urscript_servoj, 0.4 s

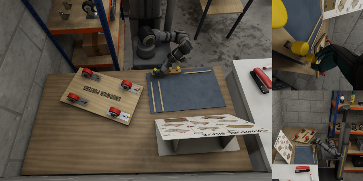R joints -112 112 -117 132 49 84 -19, 299 51 63, -28 -65 -70, 92 -40 0, 14, tips 13 25 104, 20 52 105, 5 51 105. Torso joints 410. Base. Camera 842 -33 890, -44 -4 -90, 1 100 -5
servoj([-1.9472, 1.9568, -2.0475, 2.3099, 0.8575, 1.4668, -0.3365])
rq_move(211)
set_thumb([0.013, 0.025, 0.104])
set_index([0.020, 0.052, 0.105])
set_middle([0.005, 0.051, 0.105])
set_torso([0.410])
set_base([0.000, 0.000, 0.0000])

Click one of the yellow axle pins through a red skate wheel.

servoj([-1.9245, 1.9221, -2.0947, 2.2959, 0.8235, 1.4655, -0.3597])
rq_move(254)
set_thumb([0.014, 0.035, 0.102])
set_index([0.019, 0.046, 0.103])
set_middle([0.005, 0.045, 0.103])
set_base([0.000, 0.000, 0.0001])
